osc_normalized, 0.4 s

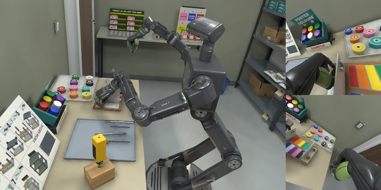R 449 -326 1121, -1 1 -100, 100 1 -1, 0, tips 14 38 123, 19 49 125, 7 44 69, -10 41 61, -21 40 55. L 584 12 891, 13 -21 -97, -87 -50 -1, 19, tips 15 -23 124, 16 -71 126, 7 -43 74, -10 -40 66, -21 -39 59. Base. Camera 303 1178 1652, 2 -87 -50, -99 -8 9

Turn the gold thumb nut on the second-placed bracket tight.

[0.000, 0.000, 0.000, 0.000, 0.000, 0.000, 1.00, 0.000, 0.000, 0.000, 0.000, 0.000, 0.000, 0.000, 0.000, 0.000, 0.000, 0.000, 0.000, 0.000, 0.000, 0.000, -0.002, 0.006, -0.008, 0.000, 0.000, 0.000, 0.79, -0.001, -0.039, 0.000, -0.006, 0.043, 0.000, 0.000, 0.000, 0.000, 0.000, 0.000, 0.000, 0.000, 0.000, 0.000, 0.000, 0.000, 0.000]
